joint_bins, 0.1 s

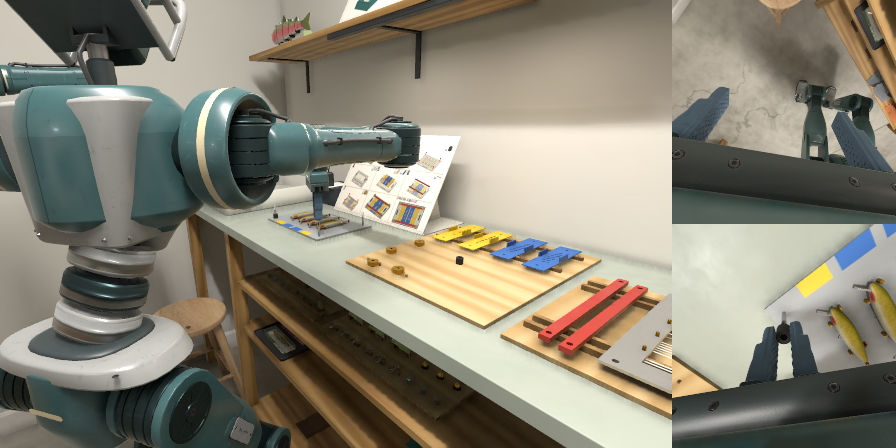R joints 87 43 -87 100 -92 92 -62, 472 -183 73, 0 0 -100, 88 48 0, 15. L joints -12 116 26 111 118 -93 30, 365 370 236, 0 0 -100, 0 -100 0, 110. Torso joints 368. Base. Camera -458 -530 327, 92 29 -28, 29 -96 -3

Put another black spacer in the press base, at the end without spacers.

127 128 128 128 127 127 128 18 128 128 128 128 128 128 128 255 128 128 128 128
